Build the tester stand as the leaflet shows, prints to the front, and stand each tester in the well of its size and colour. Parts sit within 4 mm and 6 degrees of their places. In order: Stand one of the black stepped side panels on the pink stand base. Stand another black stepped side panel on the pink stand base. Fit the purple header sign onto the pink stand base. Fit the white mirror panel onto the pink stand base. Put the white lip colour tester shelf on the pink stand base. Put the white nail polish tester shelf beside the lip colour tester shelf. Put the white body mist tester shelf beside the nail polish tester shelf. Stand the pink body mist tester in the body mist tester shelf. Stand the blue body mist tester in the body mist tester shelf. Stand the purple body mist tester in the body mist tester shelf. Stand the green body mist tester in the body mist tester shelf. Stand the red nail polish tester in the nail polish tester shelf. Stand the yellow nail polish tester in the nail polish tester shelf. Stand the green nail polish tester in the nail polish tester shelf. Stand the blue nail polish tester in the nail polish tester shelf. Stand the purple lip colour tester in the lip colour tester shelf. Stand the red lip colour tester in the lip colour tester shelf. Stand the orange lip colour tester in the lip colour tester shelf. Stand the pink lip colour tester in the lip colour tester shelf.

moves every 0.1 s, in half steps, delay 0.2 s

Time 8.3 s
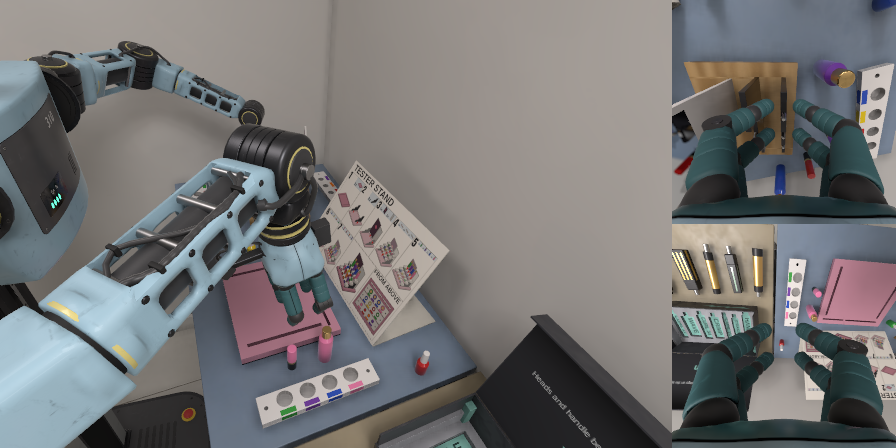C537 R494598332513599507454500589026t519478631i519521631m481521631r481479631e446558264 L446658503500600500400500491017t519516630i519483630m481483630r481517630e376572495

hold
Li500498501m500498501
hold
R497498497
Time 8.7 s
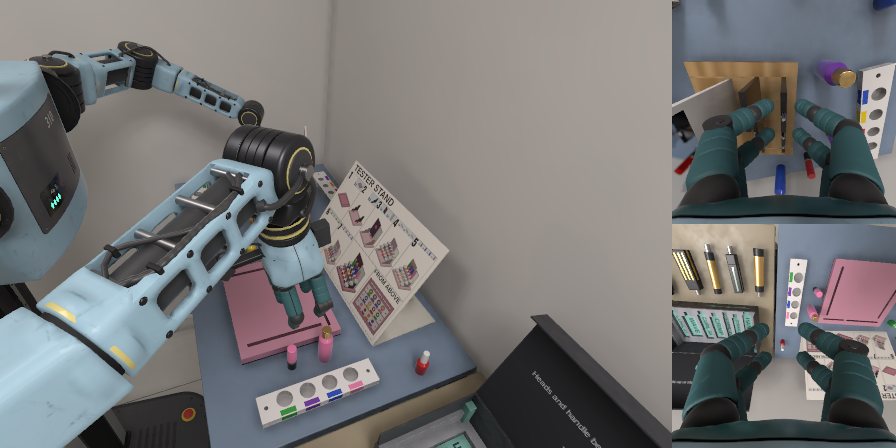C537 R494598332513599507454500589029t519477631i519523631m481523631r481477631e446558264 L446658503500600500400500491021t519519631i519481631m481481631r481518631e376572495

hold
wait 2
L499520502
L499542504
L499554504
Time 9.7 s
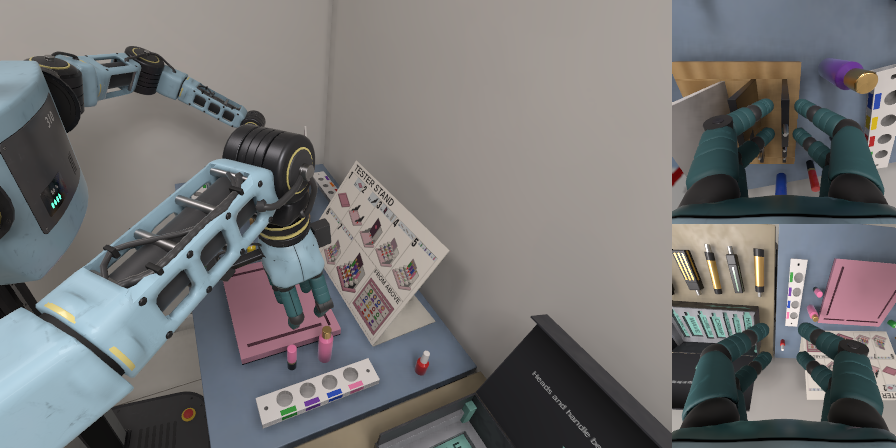C537 R494598332513599507454500589029t519477631i519523631m481523631r481477631e446558264 L446666504500600500400500492018t519517631i519483631m481483631r481517631e379575494

L498498499500500500500t500496500i500505500m500505500r500496500
Lt500496500i500505500m500505500r500496500
L499498498t500495500i500505500m500505500r500496500
Lt500495500i500503500m500505500r500496500
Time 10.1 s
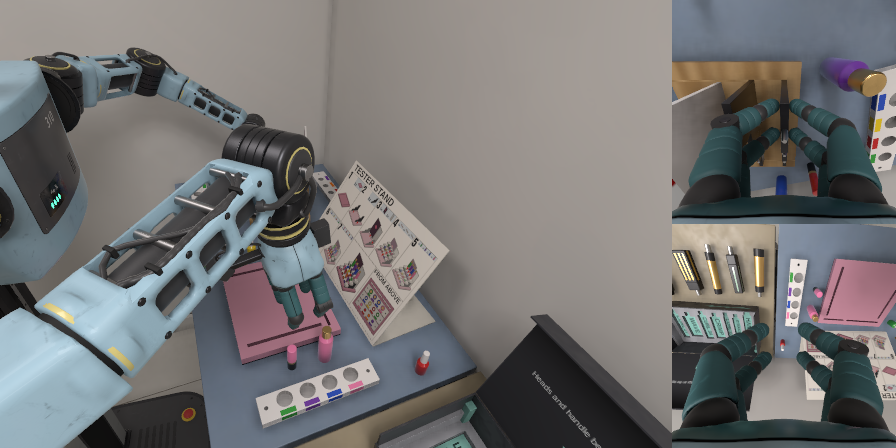C537 R494598332513599507454500589029t519477631i519523631m481523631r481477631e446558264 L446668504500600500400500492008t519512631i519488631m481488631r481513631e379576494

Lt500496498i500506497m500506497r500494498
Lt500489494i500519490m500518490r500483491
Lt500482489i500530481m500529481r500472483
Lt500480489i500531480m500530480r500470481
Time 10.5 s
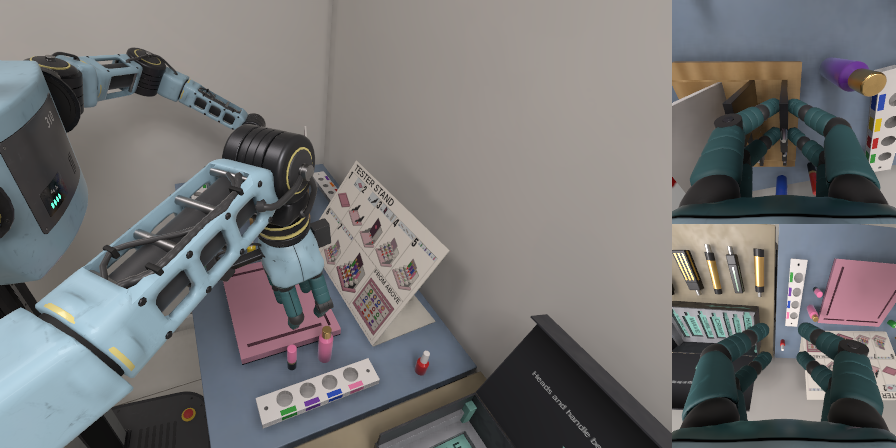C537 R494598332513599507454500589029t519477631i519523631m481523631r481477631e446558264 L446668504500600500400500492003t519510631i519490631m481491631r481510631e379576494

L498494499
L498476499
L498452499
L498428494500496500500
L501412487500490500500
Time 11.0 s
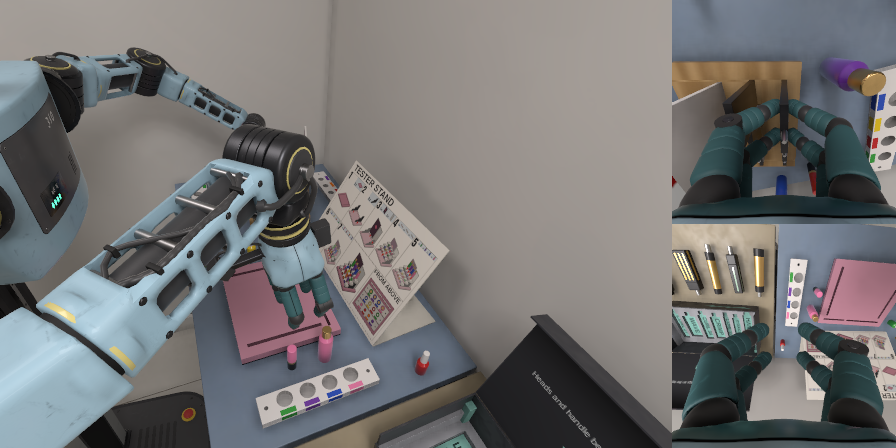C537 R494598332513599507454500589029t519477631i519523631m481523631r481477631e446558264 L446667504500600500400500492001t519509630i519491630m481492630r481510630e379576494

L509406464500472500500
L517406440500450500500
L523412417498432501500
L527418406498422501500
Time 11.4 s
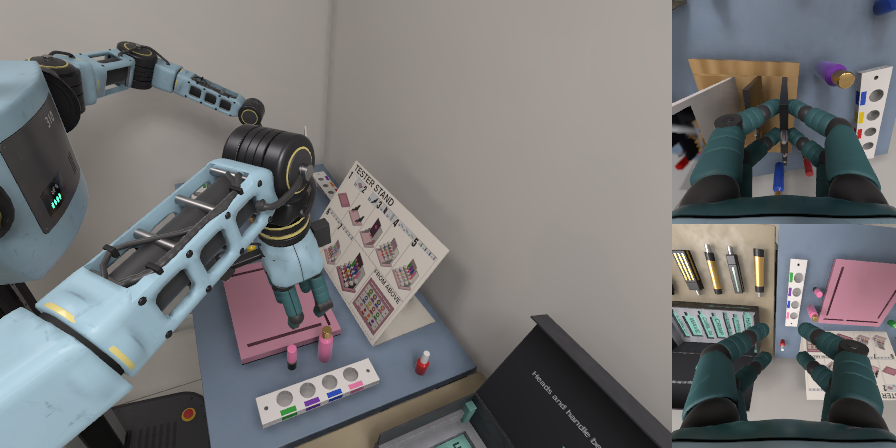C537 R494598332513599507454500589029t519477631i519523631m481523631r481477631e446558264 L447652501500600500401500483001t519509630i519491630m481492630r481510630e374571495

L531426399498418499500e529480499
L532434394498416499500
L535448391498416499500
L537466391498416499500
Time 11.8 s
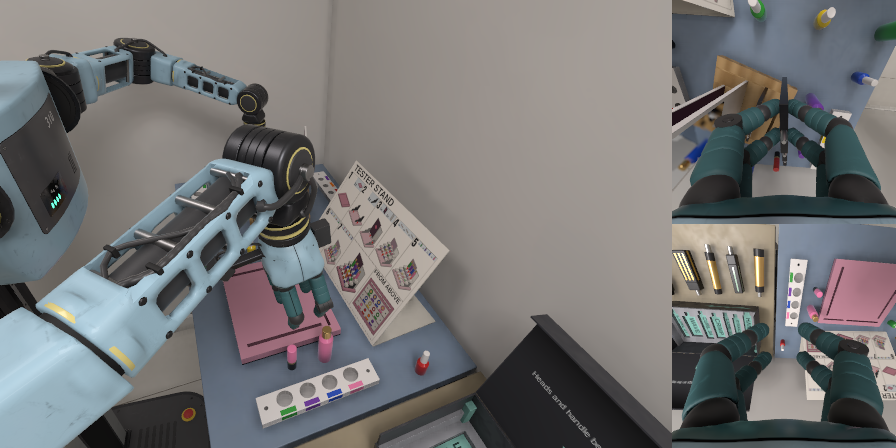C537 R494598332513599507454500589029t519477631i519523631m481523631r481477631e446558264 L451640487501600500415501447001t519509630i519491630m481492630r481510630e376569495

L544494387498418499500
L550522385498418499500
L553544387499418496500
L550556393499416496500
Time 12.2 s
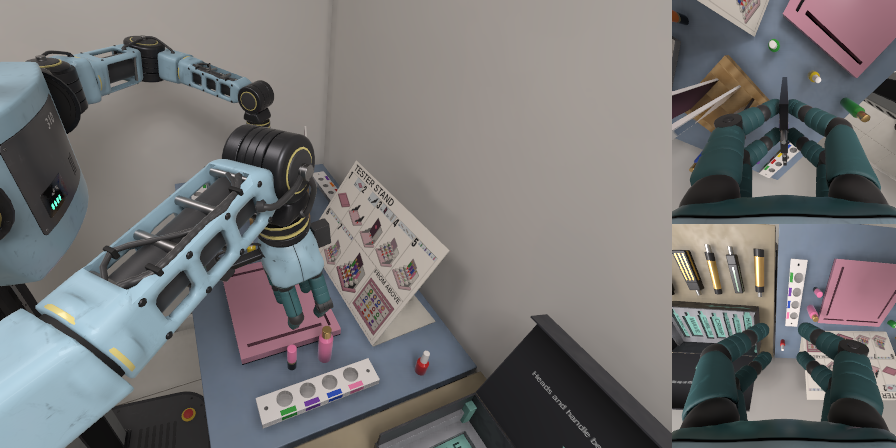C537 R494598332513599507454500589029t519477631i519523631m481523631r481477631e446558264 L458634469502600500450501414001t519509630i519491630m481492630r481509630e385568493

L547564398499416496500e585526455
L545568405499418496500
L539570415499426496500
L533570431501436496500
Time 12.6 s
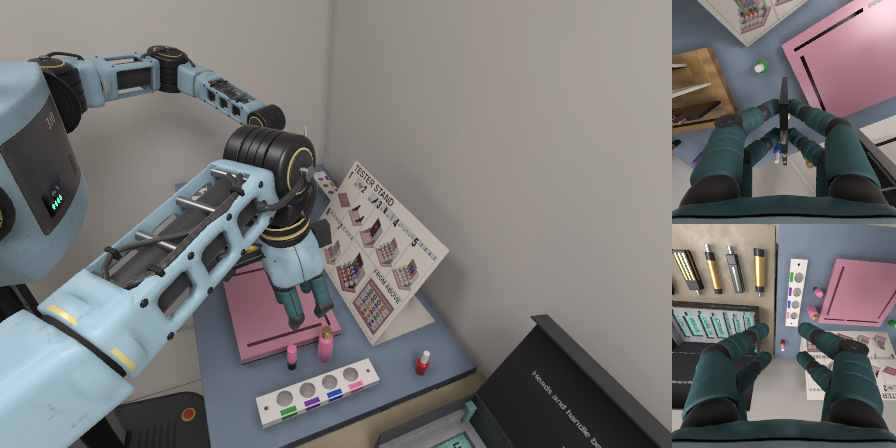C537 R494598332513599507454500589029t519477631i519523631m481523631r481477631e446558264 L469644449503600501502501400001t519509630i519491630m481492630r481509630e403573485

L521562453501456496500
L510550475499474498500
L501530489499488498500
hold
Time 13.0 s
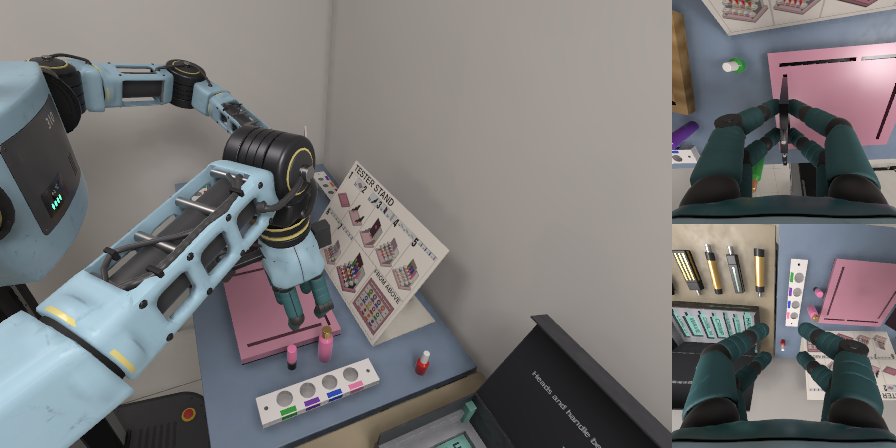C537 R494598331513599507454500589029t519477631i519523631m481523631r481477631e446558264 L474655438504600503535501406001t519509630i519491630m481492630r481510630e411578478

L498504501
hold
hold
hold
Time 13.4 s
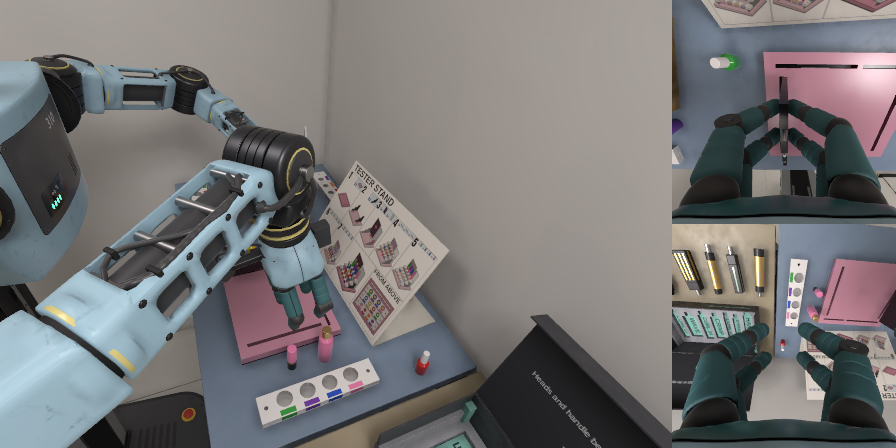C537 R494598332513599507454500589029t519477631i519523631m481523631r481477631e446558264 L474658438504600502538501408001t519509630i519491630m481492630r481509630e412579478

hold
hold
R496498501 L494498502
hold
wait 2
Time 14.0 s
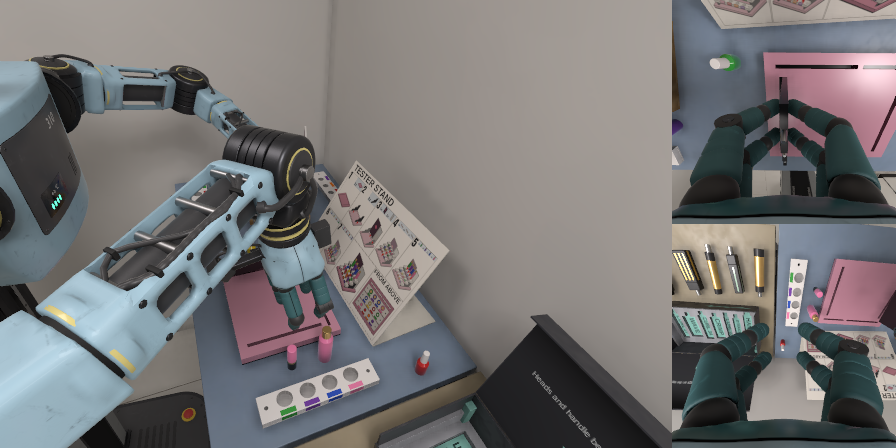C537 R494598332513599507454500589029t519477631i519523631m481523631r481477631e446558264 L474658438504600502538501408001t519509630i519491630m481492630r481509630e412579478

L498498501
hold
Lt500482490r500471481
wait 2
L498500501
L499504502501502502500
L501510504501502504500
L501512504
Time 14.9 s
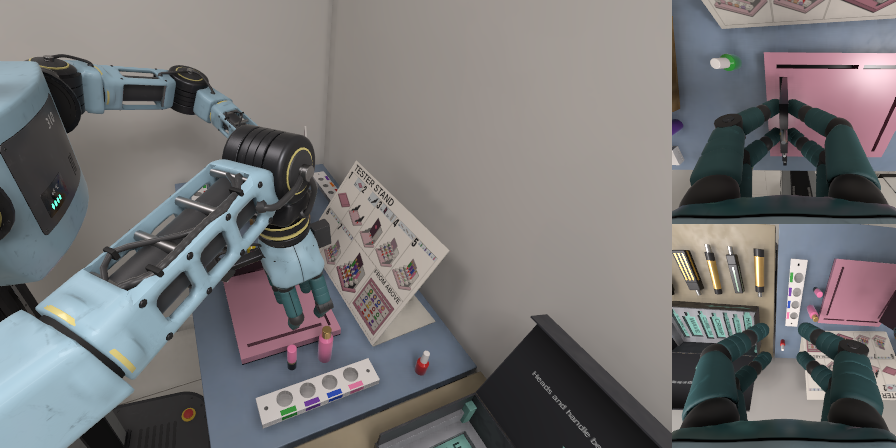C537 R494598332513599507454500589029t519477631i519523631m481523631r481477631e446558264 L474658438504600502538501408001t519509630i519491630m481492630r481509630e412580478

L499512502501502502500
L498512501
L498512501
hold
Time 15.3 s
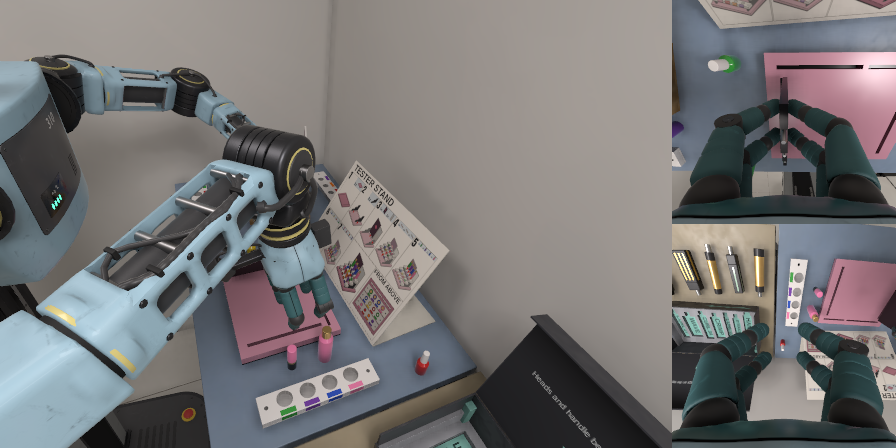C537 R494598332513599507454500589029t519477631i519523631m481523631r481477631e446558264 L475661438503600503537502407001t519509630i519491630m481492630r481509630e412580477

hold
L499500504
L501500510
L502500514
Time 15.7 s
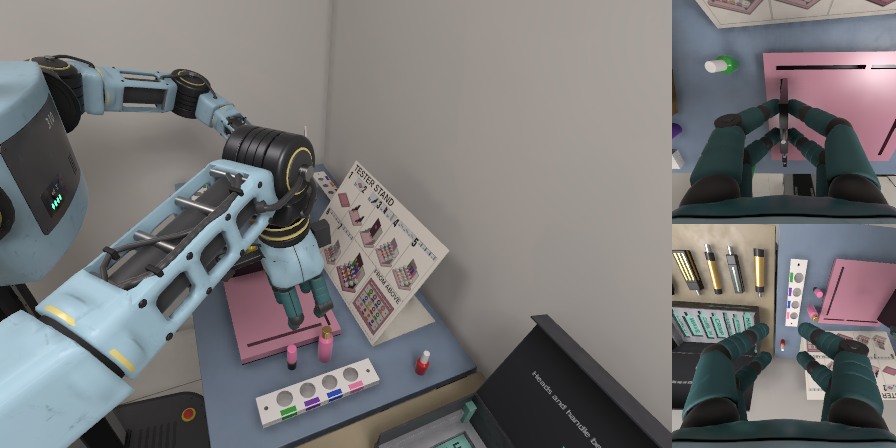C537 R494598332513599507454500589029t519477631i519523631m481523631r481477631e446558264 L475662438502600503537502407001t519509630i519491631m481492630r481509630e413581476

L504500515
L506498513
L507498511
L508498508
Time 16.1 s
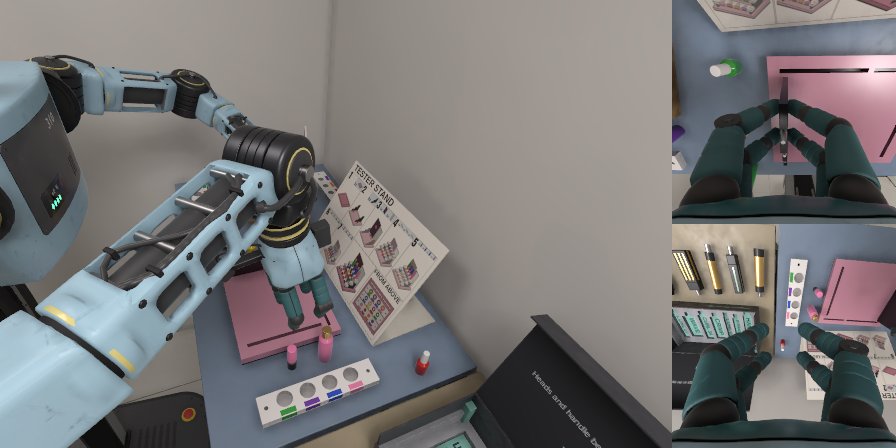C537 R494598332513599507454500589029t519477631i519523631m481523631r481477631e446558264 L476662440502600503537502407001t519509630i519491631m481492630r481509630e412581477

L508498508
L505498505
L502500501
L496502499
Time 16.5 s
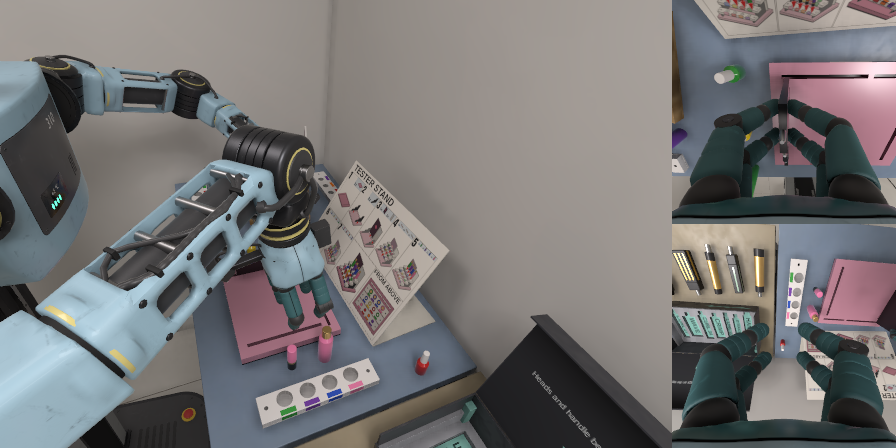C537 R494598332513599507454500589029t519477631i519523631m481523631r481477631e446558264 L478662442503600503537502407001t519509630i519491631m481492630r481509630e413582476

L491502496
L488502493
L487502491t500483491i500531480m500530480e500496500
L487502491e500496500
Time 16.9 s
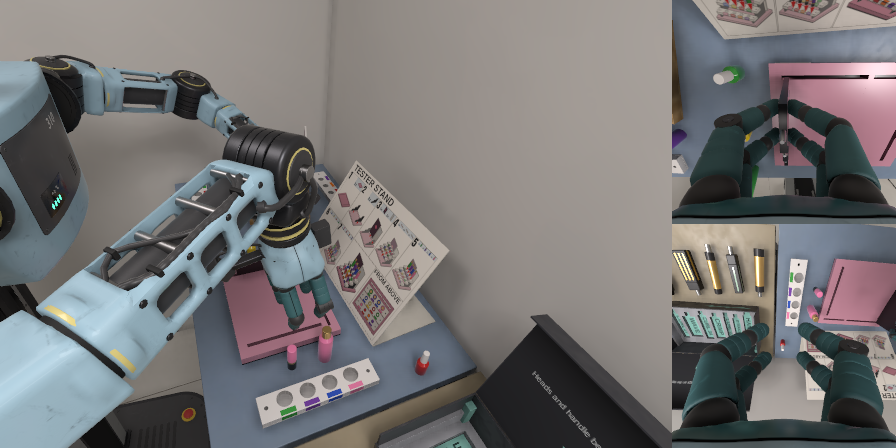C537 R494598332513599507454500589029t519477631i519523631m481523631r481477631e446558264 L477663442503600503537502407001t519509630i519491631m481492630r481509630e413582476

L487500491499500502500e500494500
L486500493
L486498493
L484498494499500502500
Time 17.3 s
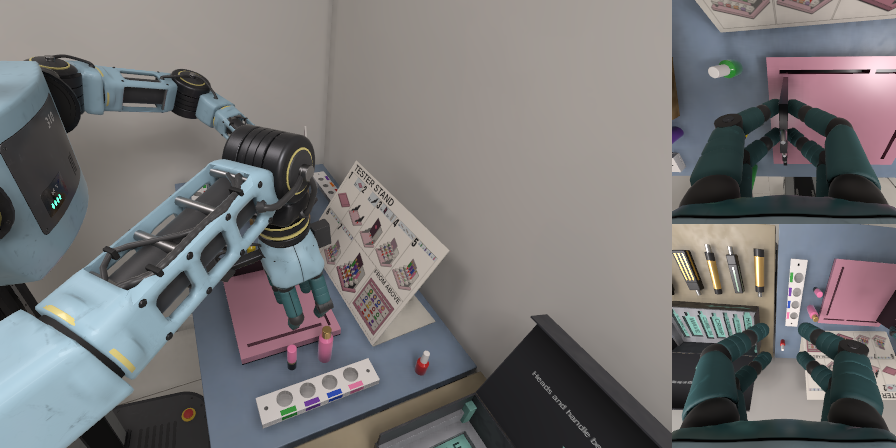C537 R494598332513599507454500589029t519477631i519523631m481523631r481477631e446558264 L476663440502600503537502407001t519509630i519491630m481492630r481509630e413581476

L486498493
hold
hold
L496502499499500502500
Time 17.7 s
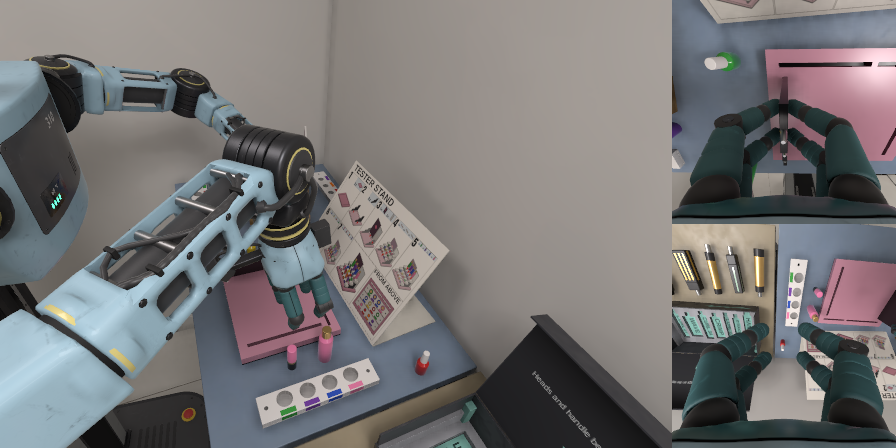C537 R494598332513599507454500589029t519477631i519523631m481523631r481477631e446558264 L474663439501600502537502407001t519509630i519491630m481492630r481509630e412581477

L498506501
L498510501497500505500
L500512500497500505500
L500512500
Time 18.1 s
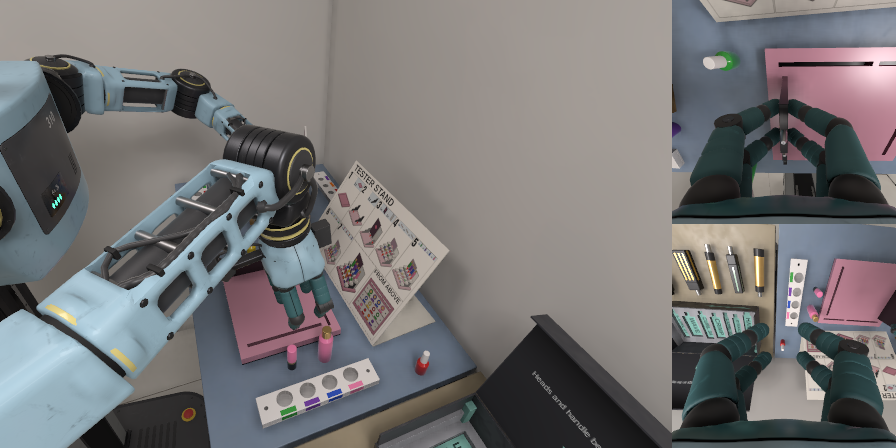C537 R494598332513599507454500589029t519477631i519523631m481523631r481477631e446558264 L474664439501600502537502407001t519509630i519491630m481492630r481509630e412581477

L498512501
L498512501
L498512501
L501512502
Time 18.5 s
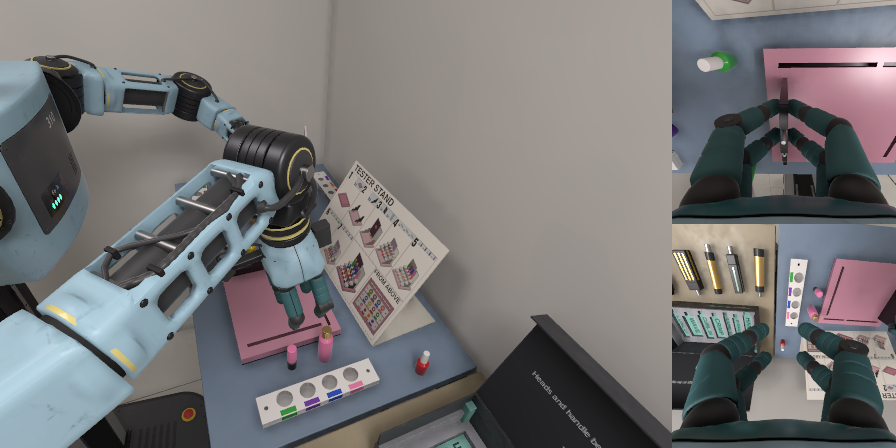C537 R494598332513599507454500589029t519477631i519523631m481523631r481477631e446558264 L474666439499600501537501407001t519509630i519491630m481492630r481509630e413583475

L501510502499500502500
hold
L498506501
hold
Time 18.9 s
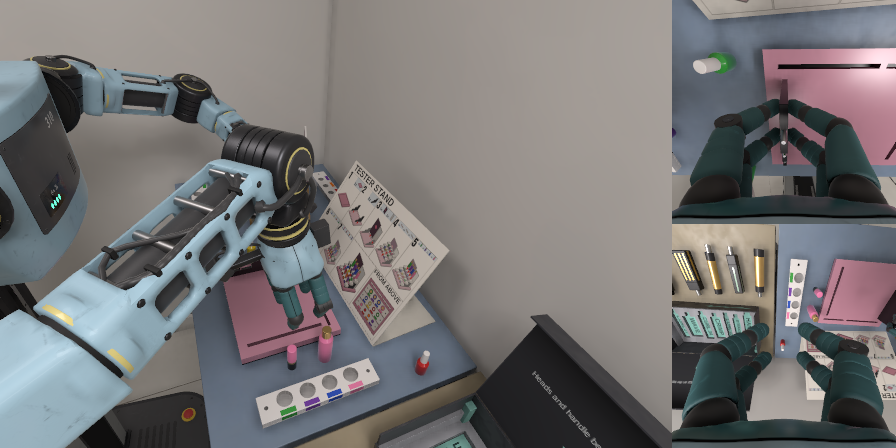C537 R494598331513599507454500589029t519477631i519523631m481523631r481477631e446558264 L474668439498600501537501407001t519509630i519491630m481492630r481509630e414584474

L499506502500500500500
hold
L498498501
hold
hold
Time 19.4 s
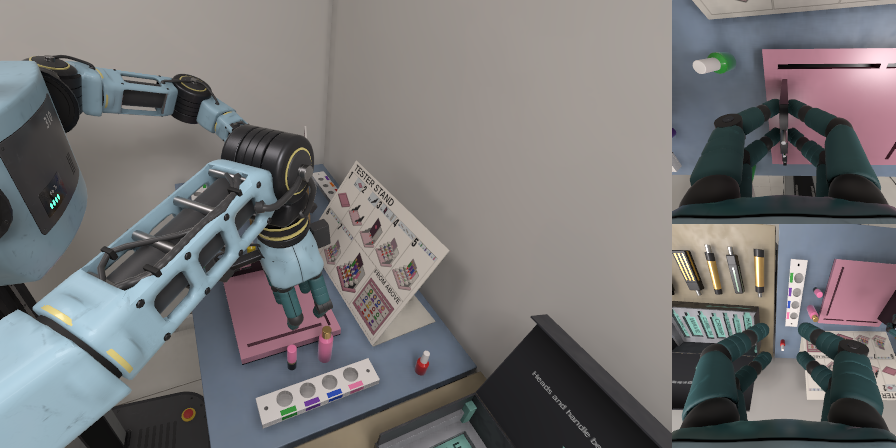C537 R494598331513599507454500589029t519477631i519523631m481523631r481477631e446558264 L474668439498600501537502407001t519509630i519491630m481492630r481509630e414584474

L498500501
hold
L496498499
hold
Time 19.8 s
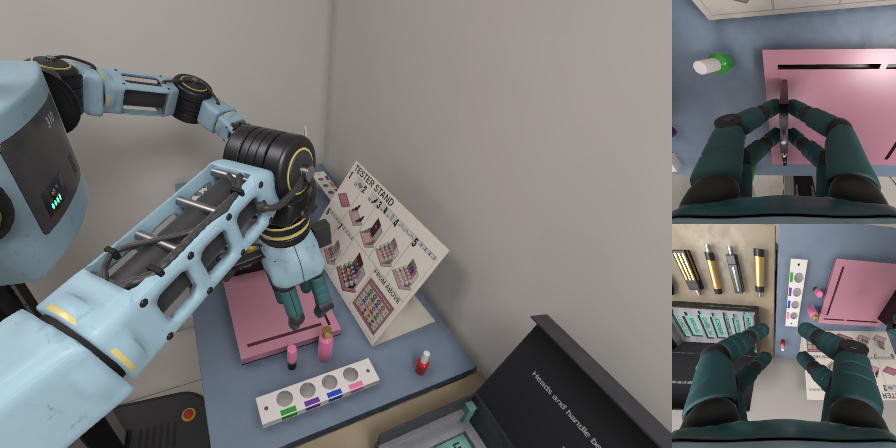C537 R494598332513599507454500589029t519477631i519523631m481523631r481477631e446558264 L475667439498600501537502407001t519509630i519491630m481492630r481509630e414584474

L498498501
hold
Lt500489495i500521488m500521488r500480489
Lt500497499i500505498m500505498r500495498
Lt500501500i500498500m500498500r500502500
Lt500503500i500496500m500496500r500503500
Lt500506500i500493500m500493500r500506500
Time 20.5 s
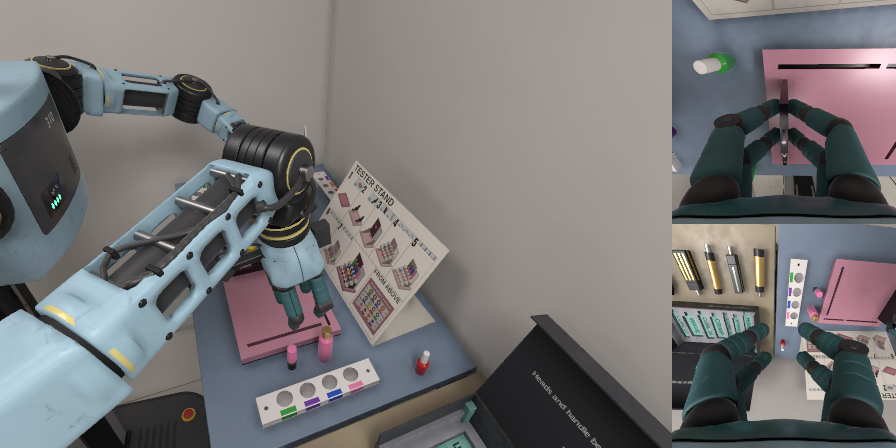C537 R494598332513599507454500589029t519477631i519523631m481523631r481477631e446558264 L475667439498600501537502407003t519510630i519490631m481491631r481510630e414584474

Lt500508500i500493500m500492500r500507500
Lt500506500m500494500r500505500
Lt500503500i500497500m500497500
L496494501t500500501i500499500r500501501
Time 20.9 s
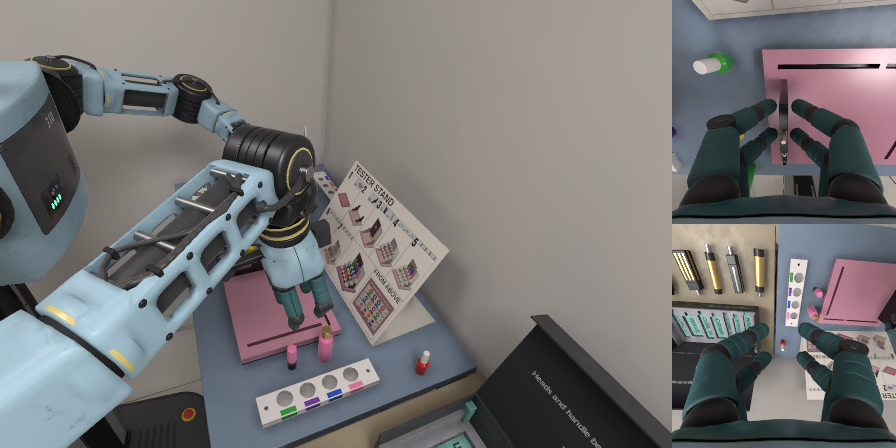C537 R494598332513599507454500589029t519477631i519523631m481523631r481477631e446558264 L475667439498600501537501407017t519516630i519484631m481484631r481516630e414584474

L496476501t500500501
L495454505500504500500
L491428515502512499500
L484416531502526499500
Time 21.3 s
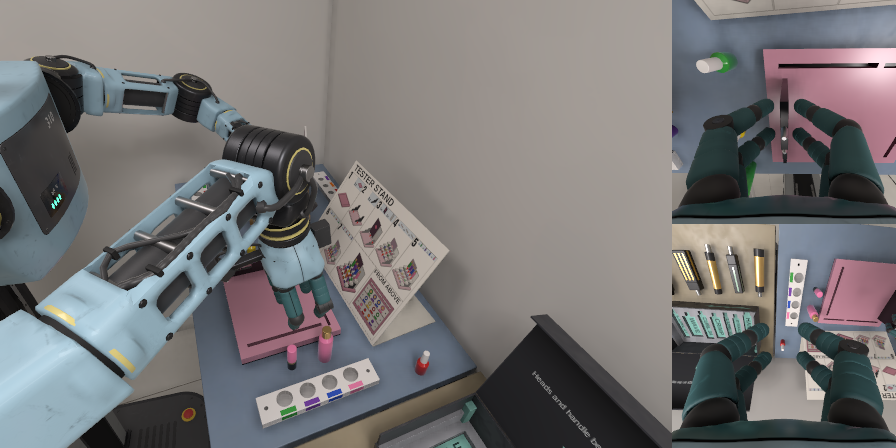C537 R494598332513599507454500589029t519477631i519523631m481523631r481477631e446558264 L474664439498600501536501407020t519518631i519482631m481482631r481518631e413582475

L471418553504550501500
L456428576506570500500
L446440593506582500500e431458553
L438454601508586500500t500501500i500499500m500499500r500501500
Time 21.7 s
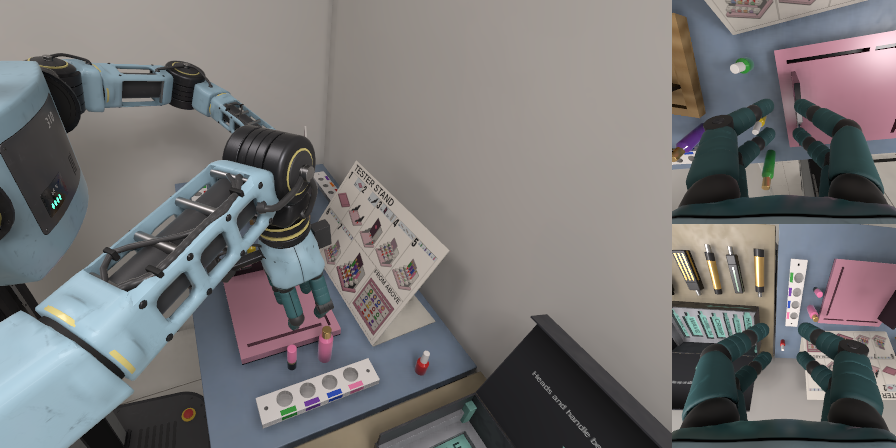C537 R494598331513599507454500589029t519477631i519523631m481523631r481477631e446558264 L472652445499600503519503402020t519518631i519482631m481482631r481518631e409577480

L429470608508588500500
L422486612508588500500
L419504617508588498500
L428516617506588498500
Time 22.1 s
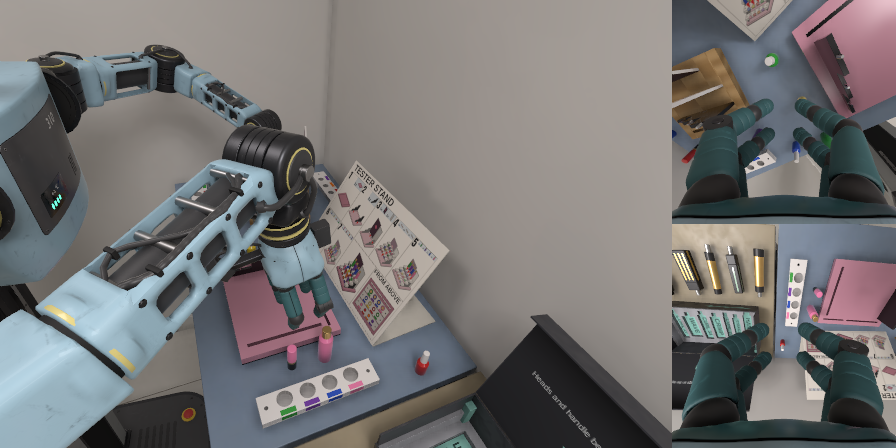C537 R494598332513599507454500589029t519477631i519523631m481523631r481477631e446558264 L460645464503600507464508407021t519519631i519481631m481481631r481519631e391571492

L446522616505588497500
L470522613505588497500
L494522611505588495500
L514524608504586493500
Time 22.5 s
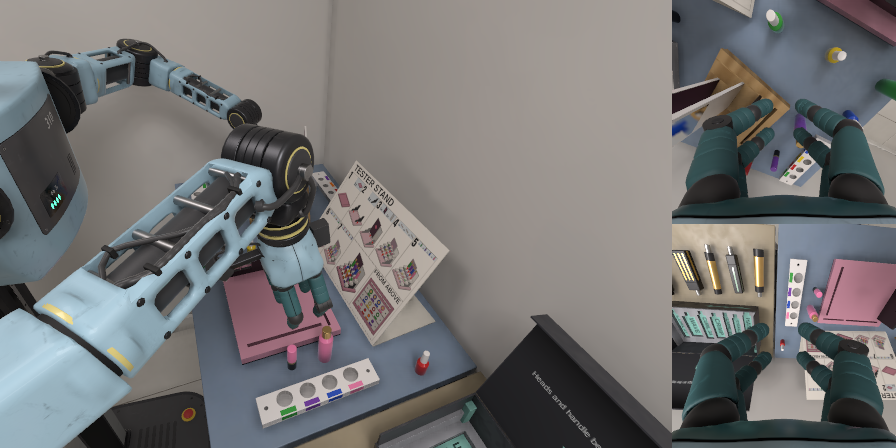C537 R494598332513599507454500589029t519477631i519523631m481523631r481477631e446558264 L451648482508599507427511432022t519519631i519481631m481481631r481519631e377570495

L527528600504582493500e514502498
L531532587504570493500
L527536561503550495500
L517534533503530495500
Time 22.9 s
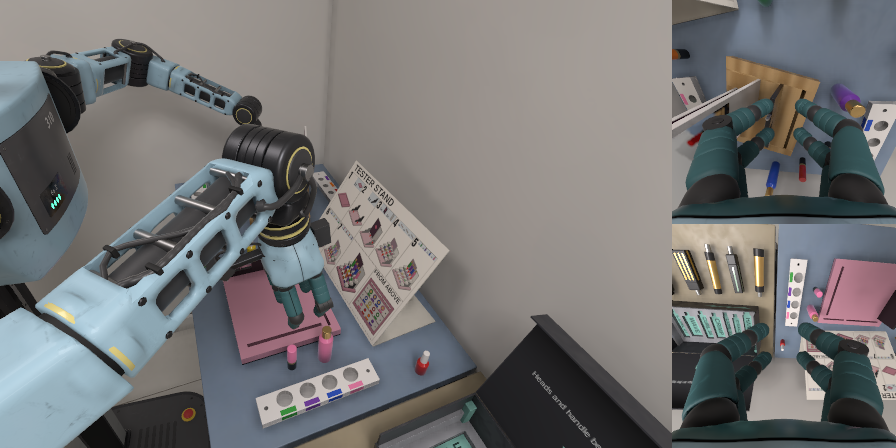C537 R494598332513599507454500589029t519477631i519523631m481523631r481477631e446558264 L453652499514599503404515474022t519519631i519481631m481481631r481519631e373571495

L509522512501514498500
hold
L499502498
hold
